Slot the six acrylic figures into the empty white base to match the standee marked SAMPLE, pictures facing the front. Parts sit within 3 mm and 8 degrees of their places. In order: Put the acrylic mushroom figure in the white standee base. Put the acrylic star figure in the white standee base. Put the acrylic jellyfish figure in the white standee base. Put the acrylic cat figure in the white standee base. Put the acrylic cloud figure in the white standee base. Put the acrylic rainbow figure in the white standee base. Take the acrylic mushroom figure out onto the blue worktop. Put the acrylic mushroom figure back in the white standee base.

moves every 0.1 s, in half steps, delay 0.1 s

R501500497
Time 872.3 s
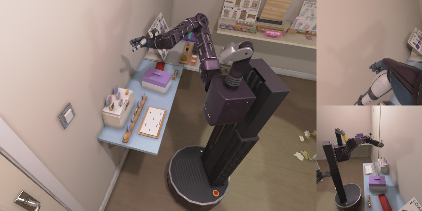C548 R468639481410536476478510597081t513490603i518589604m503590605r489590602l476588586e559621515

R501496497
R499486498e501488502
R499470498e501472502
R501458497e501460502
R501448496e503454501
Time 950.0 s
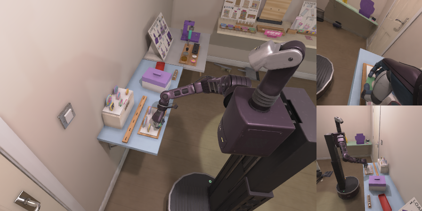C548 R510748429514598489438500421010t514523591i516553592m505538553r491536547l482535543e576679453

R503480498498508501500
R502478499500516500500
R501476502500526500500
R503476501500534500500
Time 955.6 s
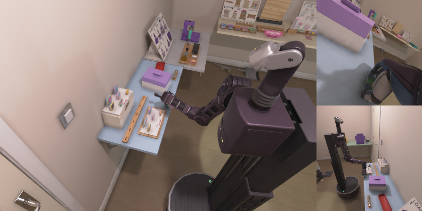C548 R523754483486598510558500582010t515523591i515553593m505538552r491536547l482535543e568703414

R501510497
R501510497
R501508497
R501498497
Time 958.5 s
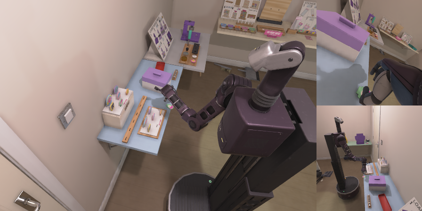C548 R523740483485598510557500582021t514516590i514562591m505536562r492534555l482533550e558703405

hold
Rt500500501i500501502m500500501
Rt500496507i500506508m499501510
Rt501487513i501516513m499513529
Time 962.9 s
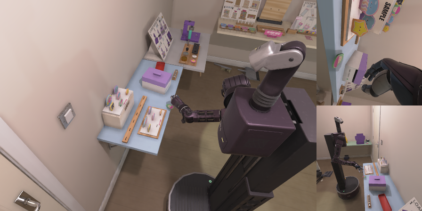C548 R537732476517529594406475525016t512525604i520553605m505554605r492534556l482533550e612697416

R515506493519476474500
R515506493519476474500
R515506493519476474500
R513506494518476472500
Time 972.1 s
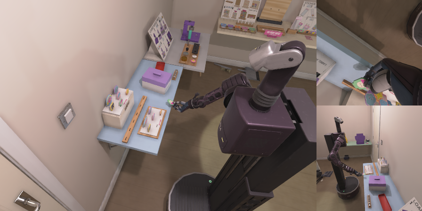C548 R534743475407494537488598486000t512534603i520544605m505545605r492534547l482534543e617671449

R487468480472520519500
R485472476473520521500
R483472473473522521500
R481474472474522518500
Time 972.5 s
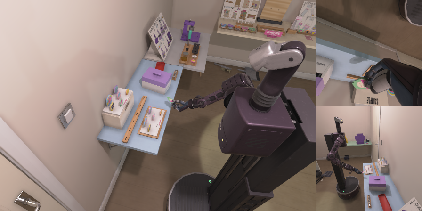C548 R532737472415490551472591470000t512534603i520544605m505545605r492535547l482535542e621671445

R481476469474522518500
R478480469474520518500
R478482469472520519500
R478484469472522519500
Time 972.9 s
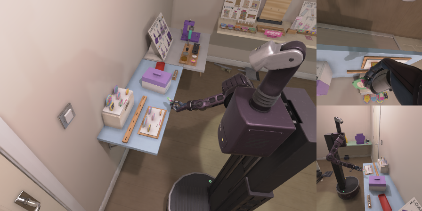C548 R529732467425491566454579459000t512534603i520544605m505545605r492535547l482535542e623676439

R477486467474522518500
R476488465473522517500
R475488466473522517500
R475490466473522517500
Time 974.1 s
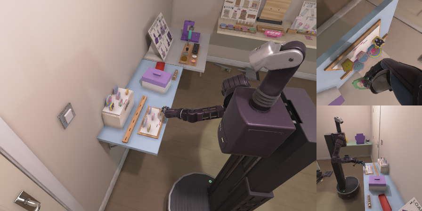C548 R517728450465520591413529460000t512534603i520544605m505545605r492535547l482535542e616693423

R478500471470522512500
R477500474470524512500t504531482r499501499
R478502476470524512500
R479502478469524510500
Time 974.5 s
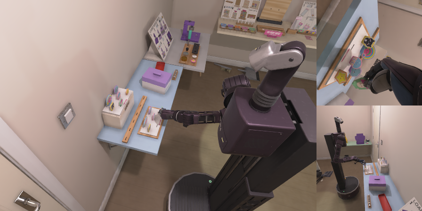C548 R513728444477537590405513471000t512534603i520544605m505545605r492536547l482535542e610699415

R480502479469522510500
R480504479470522509500e467514485
R481506481469522507500e466510502
R483506484468522505500e467510499
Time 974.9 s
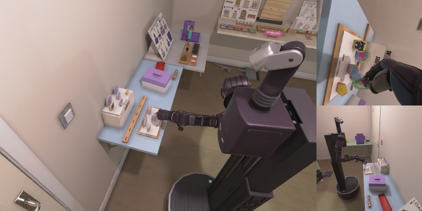C548 R509730440488555583401501485000t512534603i520544605m505545605r491536547l482535542e604703408

R485506488468522505500e468510494
R485506488465522505500e468506505
R484506489466522502500e467504508
R486508492466520502500e468504501
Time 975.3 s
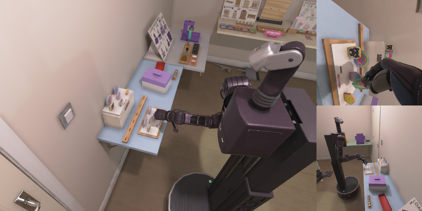C548 R506732437497572569400495501000t512534603i520544605m505545605r491536547l482535542e597704408

R487508494465520500500e470506493
R487508494465518500500e470504504
R486510497464518499500e468502513
R488512500465516496500
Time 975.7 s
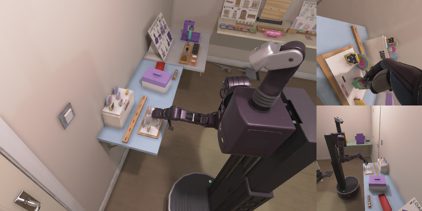C548 R504734435505587549401497516000t512534603i520544605m505545605r491536547l482535542e591705409

R491512501464514494500
R491510501468512494500
R494508501475508494500
R496504500484506496500
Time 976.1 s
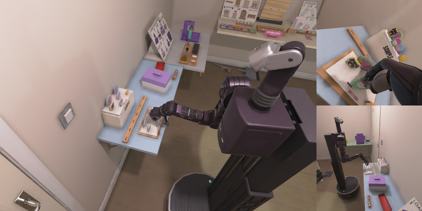C548 R502737435512596526404505526000t512534603i520544605m505545605r491536547l482535542e584706411

R499500498492502498500
R501500497
R501500497500500500500
hold
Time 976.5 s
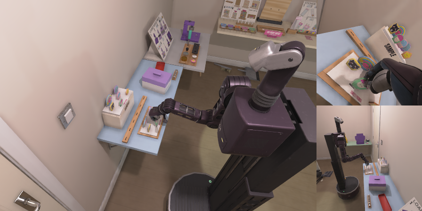C548 R502738435515597518404509528000t512534603i520544605m505545605r491536547l482535542e582705411

hold
R502502496503502505500
R507506496505502511500
R509508492506502513500e535498495
R507506493505502511500e529496508
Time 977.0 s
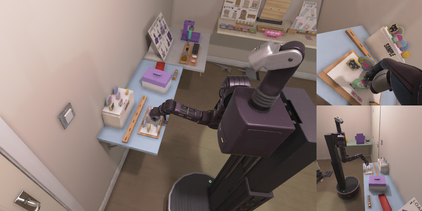C548 R502738434511598519404506529000t512534603i520544605m505545605r491536547l482535542e585706410

R502506499e515496517
R498508501e504498514
R496506500t505530483
R498504501500500504500
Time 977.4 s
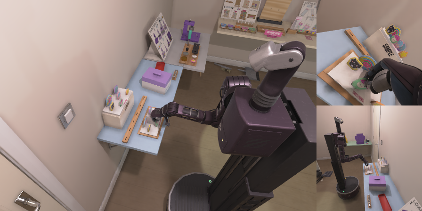C548 R503740434507598521405500530000t512534603i520544605m505545605r491536547l482535542e588705412

R503502501502500508500
R508504498506500510500
R509506492512498512500
R507508489516498511500e527498491
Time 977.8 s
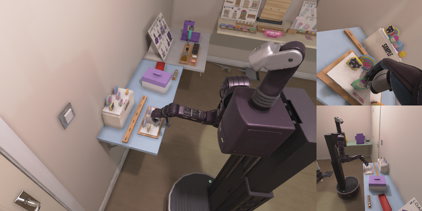C548 R503741434502597522405496530000t512534603i520544605m505545605r491536547l482535542e591705411

R506508487517500508500e520496497
R504510488516500507500e515498493
R503508489512500504500
R500504493
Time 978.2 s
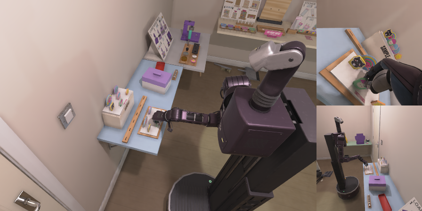C548 R504742433496594533405486528000t512534603i520544605m505545605r491536547l482535542e595705409

hold
hold
hold
hold
R500500500
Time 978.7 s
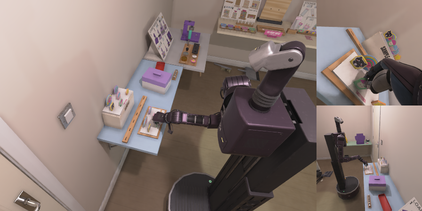C548 R504743432495593536405485528000t512534603i520544605m505545605r491536547l482535542e596705408

hold
hold
hold
Rt503519491i497488494m499490494
Rt500503499i499498499m500498499
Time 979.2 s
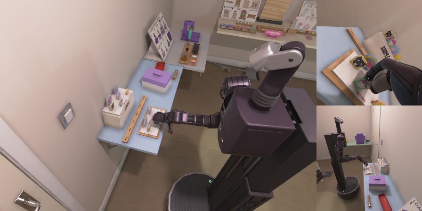C548 R504743432495593536405485528000t512534603i520544605m505545605r491536547l482535542e596705408

Rt500498500i500502500m501502500
Rt500497500i500504500m501504500
Rt500494500i501510500m500507500r500499501l500500501
Rt501493500i499509500m500507500l500499503
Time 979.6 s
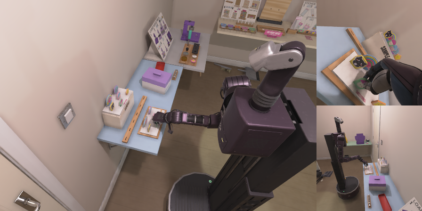C548 R504743432495593536405485528003t512531604i520546605m505547605r491536547l482535542e596705408

Rt501496500i499505500m501504500r500498505l501497504
Rr500499504l500499503
Rt500500501l500500502
Rr500500502l501500501
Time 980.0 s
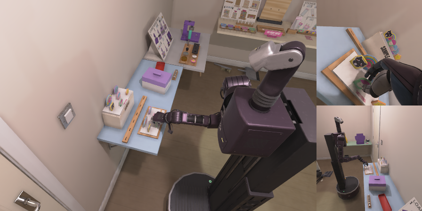C548 R504743432495593536405485528016t512525604i520554605m505553605r491534551l482533546e596705408

R501494497l501500501
R501486497r500500502l500500501
R500474500l500500501
R500462500r500500502l500500501
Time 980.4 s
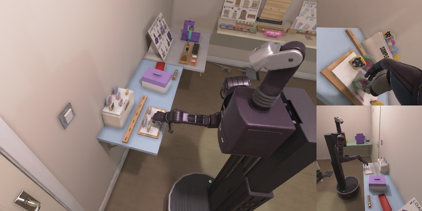C548 R505741432495593536405485528016t512525605i520554605m505553605r491534553l482533548e596705408

R500450500501500502500t500490500i500509500m500509501l501500501
R501438502503500505500t500479500i500521500m500521501l501500501
R504430507505500509500t500469499i500530500m500527501r500500501l500500501
R506426513507500512500t501474498i500526498m500527499l500500501
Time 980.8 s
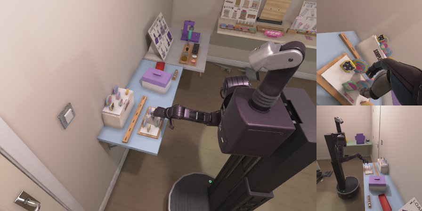C548 R505730433493593537406482528044t512511605i520569606m506568606r491534555l482533549e596704410

R508430521511500514500t500484498i500515498
R510438524511500514500m500508499
R511446526512500516500
R510456524510500517500
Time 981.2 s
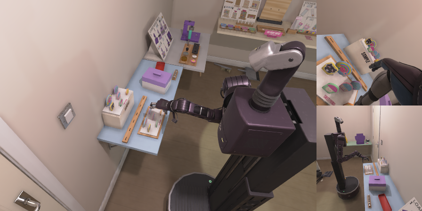C548 R506716438484589543408471526081t512490603i520590604m506589605r491534555l482533550e599703413

R507468519509500515500
R507478515507500512500
R504486510507500507500
hold
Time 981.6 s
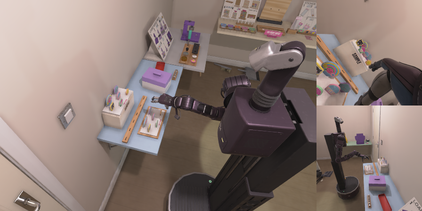C548 R508710442475584548411461524081t512490603i520589604m506590605r491534555l482533550e603701415

hold
hold
hold
hold
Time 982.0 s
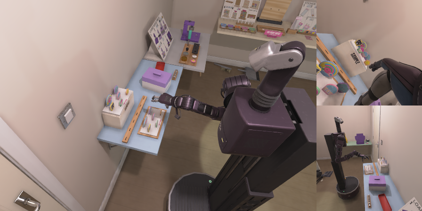C548 R508709442475583549412460523081t512490603i520589604m506590605r491534555l482533550e604701415

hold
hold
hold
hold
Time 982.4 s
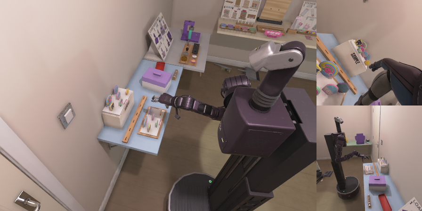C548 R508709442475583549412460523081t512490603i520589604m506590605r491534555l482533550e604701414

hold
hold
hold
hold
hold
hold
hold
hold
hold
hold
R499498498
done
